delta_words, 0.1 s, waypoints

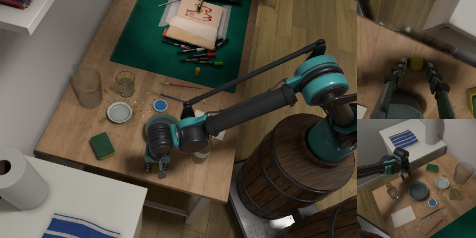R 38 1103 407, 0 100 0, -100 0 4, 46. Camera 1873, 10 87 49, 99 -11 0

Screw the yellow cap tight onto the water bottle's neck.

R down 8 tipaway 0 close 40
